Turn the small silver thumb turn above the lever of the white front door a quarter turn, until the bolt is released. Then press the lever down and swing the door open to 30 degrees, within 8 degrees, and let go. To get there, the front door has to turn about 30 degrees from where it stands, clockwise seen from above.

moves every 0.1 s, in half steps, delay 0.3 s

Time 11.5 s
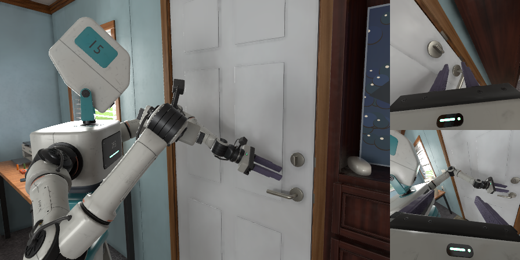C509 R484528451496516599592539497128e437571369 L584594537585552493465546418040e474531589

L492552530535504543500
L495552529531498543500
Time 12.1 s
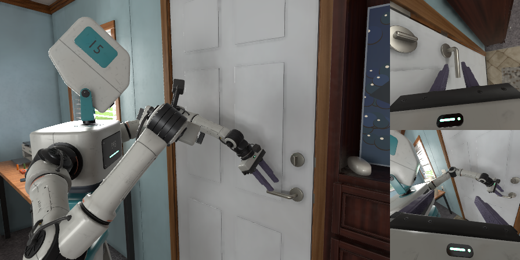C509 R484528451497517599592539497128e437571369 L581609546556582511439550439040e481537572

L514528515
L508514507
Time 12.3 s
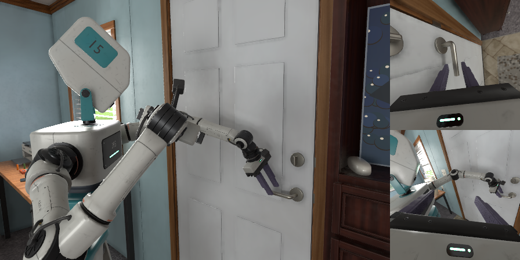C509 R484528451497516599592539497128e437571369 L582615548547587517435547440040e484544565

hold
hold
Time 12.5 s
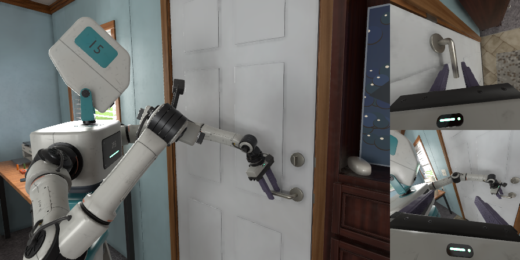C509 R484528451497517599592539497128e437571369 L584619550545587518435546440040e484547563

hold
hold
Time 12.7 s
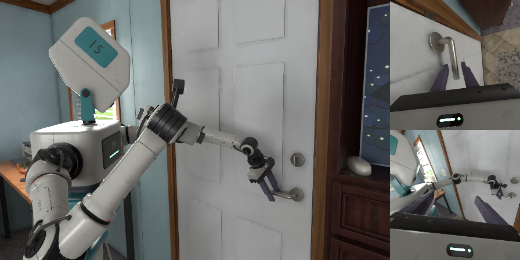C509 R484528451497517599592539497128e437571369 L585620551546587518435547440040e484548563

hold
L503498499
hold
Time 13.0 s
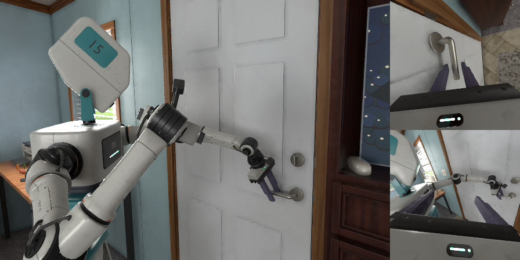C509 R484528451497516599592539497128e437571369 L585620551546587519435547440040e484548563

hold
hold
L500498500500500500460
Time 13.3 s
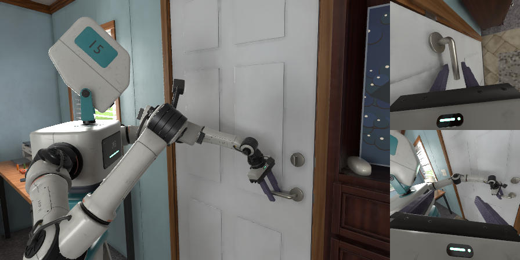C509 R484528451497516599592539497128e437571369 L585620551546587519435547440040e484548562

hold
hold
hold
